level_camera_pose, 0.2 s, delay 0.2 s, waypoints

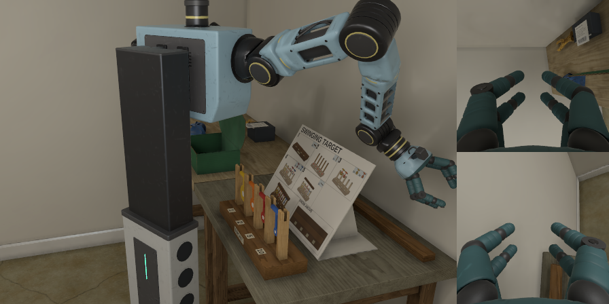R 507 419 900, 70 60 -39, -71 62 -32, 49, tips 19 -33 131, 19 33 131, -19 33 131, -19 -33 131. L -6 184 1811, 17 35 92, -4 94 -35, 23, tips 18 20 131, 19 -20 131, -19 -20 131, -19 20 131. Base. Camera 669, 0 33 94, 100 0 0
R627605475570560461429562468049t500500500i500500500m500500500r500500500 L499546703517535592496594465023t500500500i500500500m500500500r500500500 B500500500

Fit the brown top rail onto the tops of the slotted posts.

R627604475570559461429562467049 L498546703517535592496594465024 B515470511
